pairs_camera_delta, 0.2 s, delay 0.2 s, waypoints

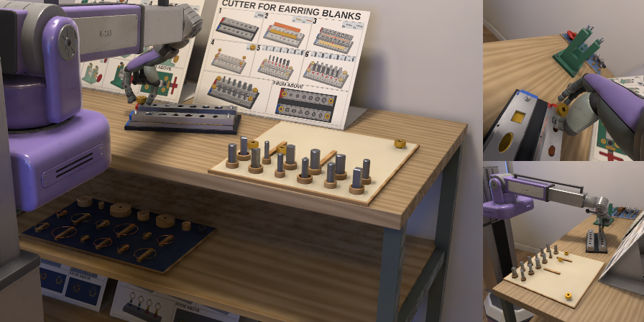R -251 -155 1941, -4 93 38, -95 -15 27, 30, tips 15 25 122, 24 70 123, 6 70 123, -9 32 79, -18 32 70. Base. Camera 626, 1 -93 -37

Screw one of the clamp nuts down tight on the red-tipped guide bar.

position x=+0 y=+0 z=+1 rotation rx=+0.0 ry=-32.6 rz=-12.3 grip=+1 thumb thumb_x=+0 thumb_y=-1 thumb_z=+0 middle middle_x=+0 middle_y=+1 middle_z=+0 ring ring_x=+0 ring_y=+0 ring_z=+0 little little_x=+0 little_y=+0 little_z=+0 | base forward=+0 left=+0 turn_left=+0.0
